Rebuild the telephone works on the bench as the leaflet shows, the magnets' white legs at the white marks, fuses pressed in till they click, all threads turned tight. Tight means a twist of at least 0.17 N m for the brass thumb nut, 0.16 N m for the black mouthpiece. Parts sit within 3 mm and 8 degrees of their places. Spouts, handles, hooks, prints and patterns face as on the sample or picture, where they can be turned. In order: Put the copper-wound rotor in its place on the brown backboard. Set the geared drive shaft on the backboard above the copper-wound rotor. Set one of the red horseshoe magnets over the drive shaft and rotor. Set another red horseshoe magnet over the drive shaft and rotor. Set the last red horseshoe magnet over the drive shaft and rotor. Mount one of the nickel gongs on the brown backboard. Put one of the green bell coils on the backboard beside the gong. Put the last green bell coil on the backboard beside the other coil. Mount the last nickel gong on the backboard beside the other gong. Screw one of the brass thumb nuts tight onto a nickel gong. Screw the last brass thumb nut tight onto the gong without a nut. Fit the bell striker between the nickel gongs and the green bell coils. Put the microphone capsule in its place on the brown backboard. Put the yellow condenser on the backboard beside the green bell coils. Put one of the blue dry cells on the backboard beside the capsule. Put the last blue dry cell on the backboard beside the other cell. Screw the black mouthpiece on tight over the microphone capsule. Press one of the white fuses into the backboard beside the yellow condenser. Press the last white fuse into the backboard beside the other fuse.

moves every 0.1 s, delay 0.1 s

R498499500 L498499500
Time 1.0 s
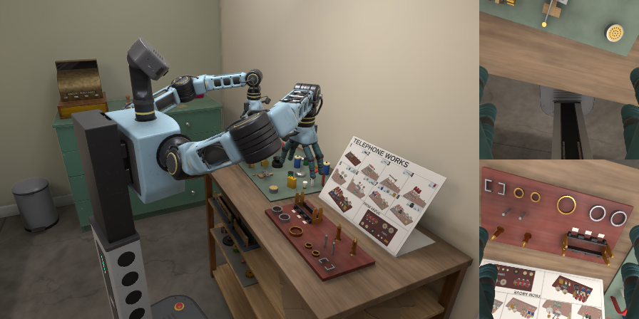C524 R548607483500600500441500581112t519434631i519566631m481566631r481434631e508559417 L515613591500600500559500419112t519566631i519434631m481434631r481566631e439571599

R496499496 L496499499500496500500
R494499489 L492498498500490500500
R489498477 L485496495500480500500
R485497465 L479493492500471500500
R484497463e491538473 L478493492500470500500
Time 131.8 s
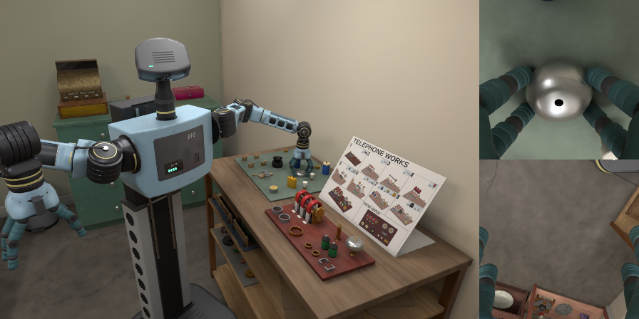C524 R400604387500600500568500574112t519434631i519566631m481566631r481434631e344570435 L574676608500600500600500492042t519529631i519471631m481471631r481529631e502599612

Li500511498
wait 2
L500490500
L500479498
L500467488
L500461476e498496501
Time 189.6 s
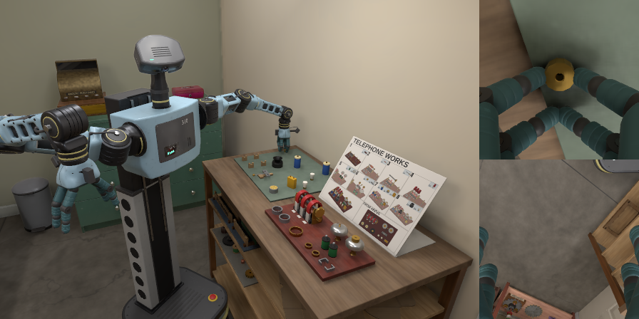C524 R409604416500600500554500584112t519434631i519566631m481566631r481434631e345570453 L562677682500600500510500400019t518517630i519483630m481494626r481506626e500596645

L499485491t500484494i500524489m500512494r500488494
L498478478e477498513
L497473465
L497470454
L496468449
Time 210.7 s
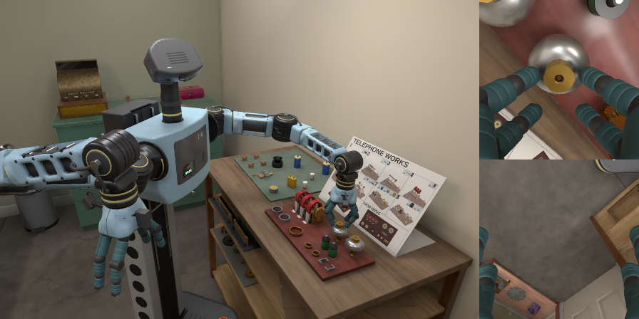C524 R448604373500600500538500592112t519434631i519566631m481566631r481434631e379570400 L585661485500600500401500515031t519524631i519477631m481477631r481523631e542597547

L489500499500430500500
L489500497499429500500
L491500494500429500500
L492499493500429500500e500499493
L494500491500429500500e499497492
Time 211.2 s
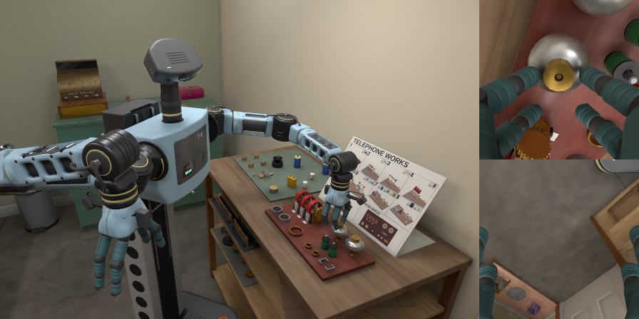C524 R448604373500600500538500592112t519434631i519566631m481566631r481434631e379570400 L581661483500600500440500420031t519524631i519477631m481477631r481523631e542598549

L496499490500429500500
L499499490500429500500
L502499490500429500500
L504500491500429499500
L506500492500429499500
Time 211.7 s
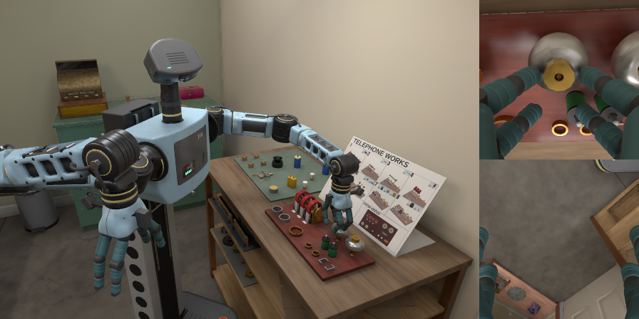C524 R448604373500600500538500592112t519434631i519566631m481566631r481434631e379570400 L580661478499600500543501410031t519524631i519477631m481477631r481523631e542597545

L507499494500429499500
L509499496500430500500
L510499498500430500500
L511500500500429500500
L510500503500429499500
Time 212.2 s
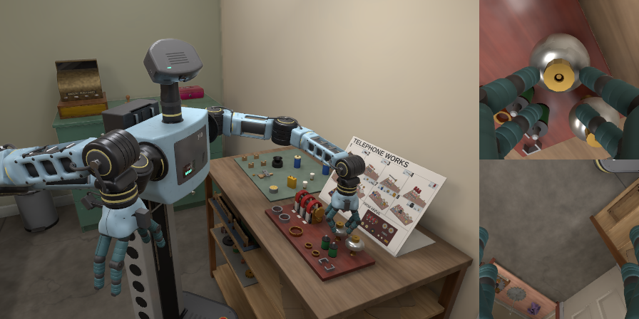C524 R448604373500600500538500592112t519434631i519566631m481566631r481434631e379570400 L584661476499600500600501495031t519524631i519477631m481477631r481523631e541598539

L510500505500429499500
L508499508500430499500
L507499509500430500500
L505499510500435500500
L504500509500443500500
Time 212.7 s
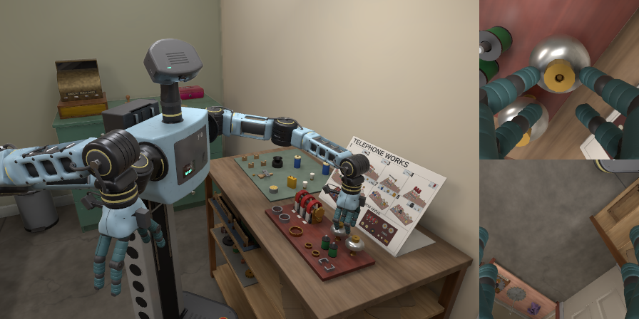C524 R448604373500600500538500592112t519434631i519566631m481566631r481434631e379570400 L588661478500600500552500586031t519524631i519477631m481477631r481523631e541598538

L502500508500459499500t500494499i500504500m500504500r500496500
L500500505500478500500
L499499503500492500500t500495500i500504500m500504500r500496500
Lt500497500i500504500m500504500r500496500
Lt500496499i500507498m500507498r500493498
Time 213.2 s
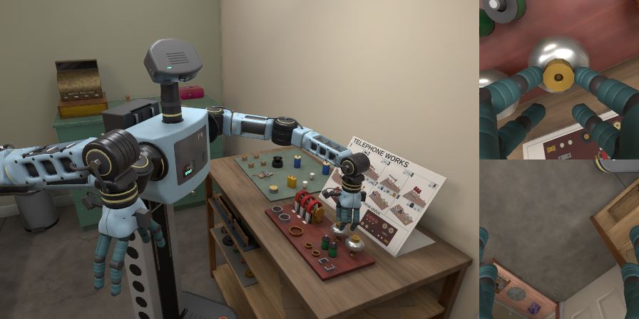C524 R448604373500600500538500592112t519434631i519566631m481566631r481434631e379570400 L589661480500600501508499600023t519519631i519480631m481480631r481519631e541598539

Lt500488495i500518493m500518493r500482493
Lt500482492i500528487m500526487r500474487
Li500526487m500521489r500479489
Lt500483493i500526488m500513494r500487494
Lt500485494i500524489m500510495r500490495
Li500522490m500509496r500491496
Lt500486495i500521491m500508496r500492496
Lt500487496i500520492m500507497r500493497
Lt500488496i500519493m500506498r500494498
L499499500499508500500t500489496i500518493m500505498r500495498
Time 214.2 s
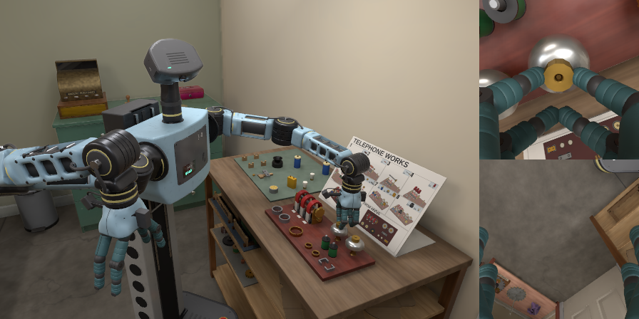C524 R449604373500600500538500592112t519434631i519566631m481566631r481434631e379570400 L589661480500600501508499600019t519517630i519482630m481494626r481506626e541598539

L498499498499521500500t500490497i500516494m500504499r500496499
L497499495500539500500t500491497i500514495m500502499r500498499
L495500493500555500500t500492498i500513496m500501500r500499500
L493500493500565500500t500493498i500511496m500499500r500501500
L491500494500569500500i500510497m500498501r500502501
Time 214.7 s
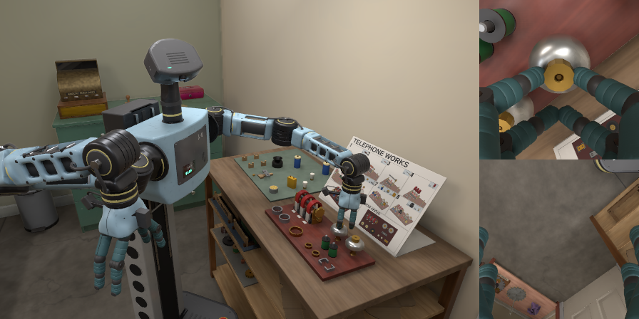C524 R449604373500600500538500592112t519434631i519566631m481566631r481434631e379570400 L588661478500600500546500589019t519517631i519482631m481493627r481507627e541598538

L490500495500570500500t500494498i500509497m500498501r500503501
L489499497500571500500i500508498m500498501
L488499500500571500500
L488500503500571500500
L488500505500571500500
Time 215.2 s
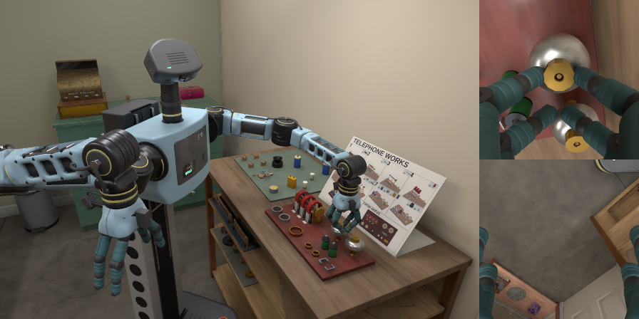C524 R448604373500600500538500592112t519434631i519566631m481566631r481434631e379570400 L584661476500600500600500502020t519518631i519482631m481491628r481509628e541598538

L489500507500571501500i500510497
L491499509500571501500
L493500511500570501500
L495500512500570500500
L497500513500571500500
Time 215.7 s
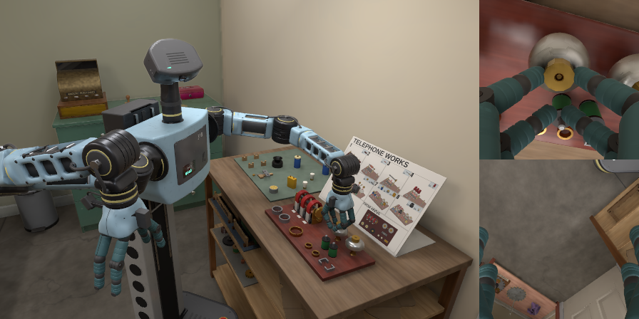C524 R448604373500600500538500592112t519434631i519566631m481566631r481434631e379570400 L580661478500600500549500413020t519518631i519482631m481491628r481510628e542598544

L500499513500571500500
L503499512500571501500
L505500511500571501500
L507500510500571501500
L508500508500571500500
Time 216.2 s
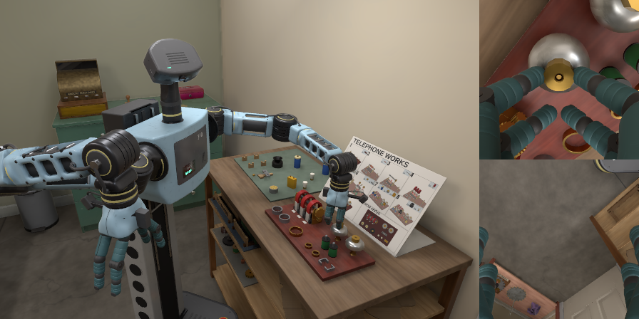C524 R448604373500600500538500592112t519434631i519566631m481566631r481434631e379570400 L580661483500600500445500416020t519518631i519482631m481491628r481510628e542598549

L509500506500571500500
L510500504500571500500
L511500501500571500500m500501499r500499499
L510500499500565500500
L508500498500556500500
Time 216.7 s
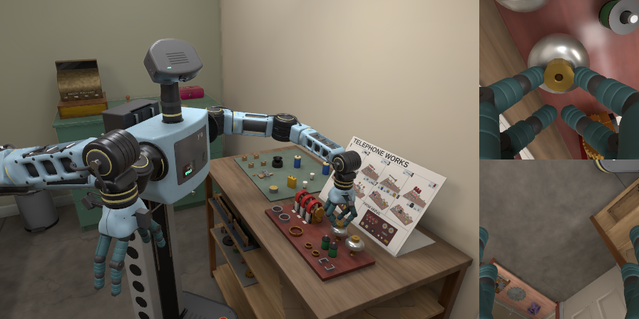C524 R449604373500600500538500592112t519434631i519566631m481566631r481434631e379570400 L585661485500600500400500509020t519518631i519482631m481491628r481509628e542598548

L505500498500541500500t500493498i500511496m500501500r500499500
L502500500500523500500t500492498i500512496m500502500r500498500
hold
hold
Lt500494498i501511496m500499500r500501500
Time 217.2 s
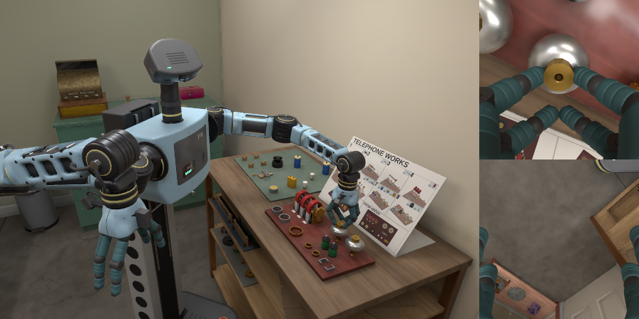C524 R449604373500600500538500592112t519434631i519566631m481566631r481434631e379570400 L587661484500600500421500561019t519517631i519482631m481493628r481508628e542598546

Lt500495499i501509497m500497501r500503501
Lt500498499i500504498m500498500r500501500
Lt499500500i500501500m500501500r500499500
Lt500502500i500498500m500499500r500501500
Lt500504500i500496500m500497500r500503500
L500499501t500507500i500494500m500490501r500510501
Lt500505500m500489502r500511502
Lt500502500i500498500m500489502r500511502
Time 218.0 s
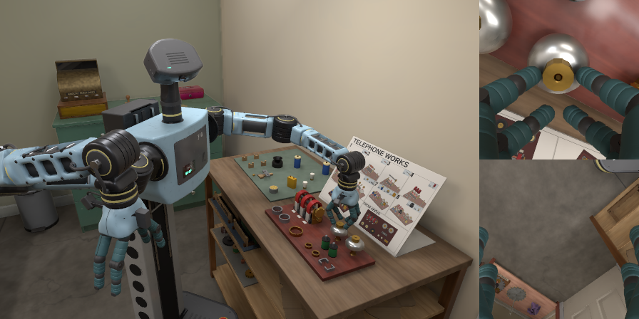C524 R448604373500600500538500592112t519434631i519566631m481566631r481434631e379570400 L587661484500600500421500561030t519523631i519477631m481487629r481513628e542598546

Li500501500r500507502
L498500502500492500500m500495501r500505501
L496500503500478500500i500501500r500503501
L493500504500461500500e500497507
L491499504499446500500
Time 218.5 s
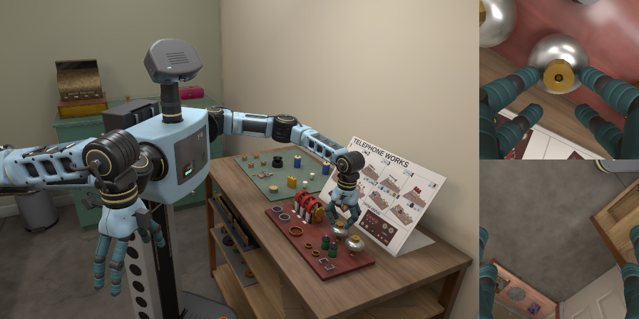C524 R448604373500600500538500592112t519434631i519566631m481566631r481434631e379570400 L586661484500600501412500548031t519523631i519476631m481477631r481523631e542598546

L489499503499436500500
L489499501500431500500
L489499499500429500500
L490500497500429500500
L490500494500429500500
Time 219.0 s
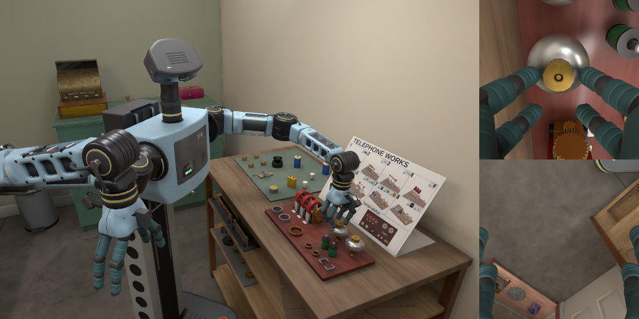C524 R448604373500600500538500592112t519434631i519566631m481566631r481434631e379570400 L582661484500600500412500453031t519523631i519476631m481477631r481523631e542597549

L492500493500429500500
L494499491500429500500
L497499491500429500500
L499499490500430500500
L501500490500430499500
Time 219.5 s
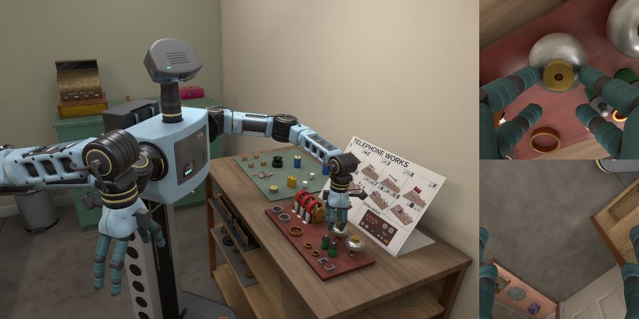C524 R448604373500600500538500592112t519434631i519566631m481566631r481434631e379570400 L580661480500600500500500400031t519523631i519476631m481477631r481523631e542598547

L503500491500429499500
L505500492500429499500
L508499494500429500500
L509499496500430500500
L510499498499430500500e498498489
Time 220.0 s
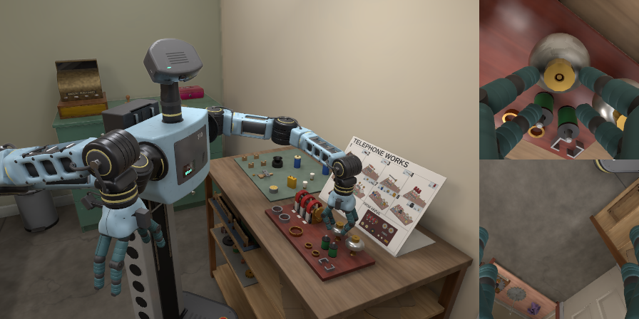C524 R448604373500600500538500592112t519434631i519566631m481566631r481434631e379570400 L582661476500600500588500453031t519523631i519476631m481477631r481523631e541599541

L510500500500429499500
L511499502500429499500
L510500505500429500500
L509499507500430500500
L507500509500430500500
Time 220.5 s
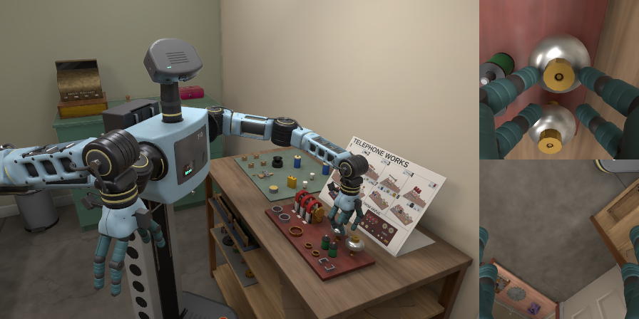C524 R448604373500600500538500592112t519434631i519566631m481566631r481434631e379570400 L587661476500600500583500556031t519523631i519476631m481477631r481523631e541598537

L505499510500435499500
L503500510500444499500
L501499508500460500500t500495500i500505500m500504500r500495500
L500499505500478500500
L500499502500491500500t500495500i500505500
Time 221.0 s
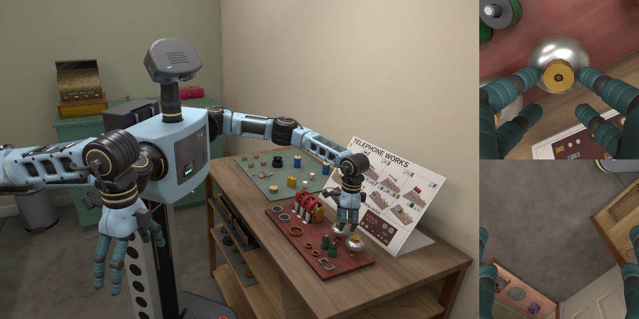C524 R448604373500600500538500592112t519434631i519566631m481566631r481434631e379570400 L589661480500600500513500599027t519521631i519478631m481478631r481522631e541598539

Lt500495500i500505500m500504501r500495500
Lt500499500i500506500m500504501r500496500
Lt500501500i500501500r500496501
Lt500501500i500500499m500505500r500496500
Lm500506500r500495500
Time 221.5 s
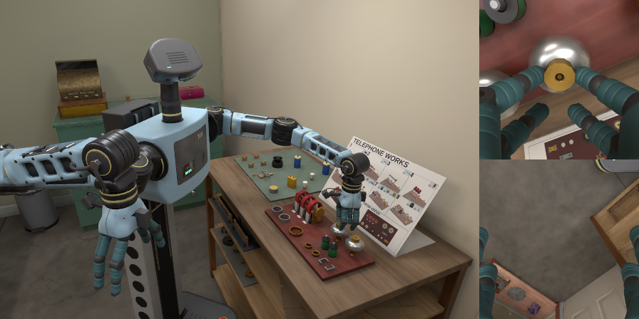C524 R448604373500600500538500592112t519434631i519566631m481566631r481434631e379570400 L589661480500600501509499600022t519520631i519481632m481484631r481515631e541598539

Lm500506500r500494500
Lm500506500r500495500
Lm500506500r500495500
Lm500506500r500495500
Lt500498499m500502499r500499499
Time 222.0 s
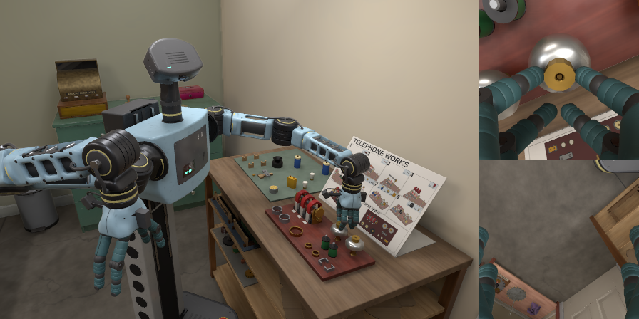C524 R448604373500600500538500592112t519434631i519566631m481566631r481434631e379570400 L589661480500600501509499600023t519520631i519481631m481492631r481509631e541598539

Lt500487495i500518493m500516491r500484491
Lt500476489i500534482m500530478r500469479
Lt500470483i500542471m500538467r500462467
Lt500471484i500541472m500537469r500463469
hold
L499499501
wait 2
L498499499500514500500
L498499497500529500500
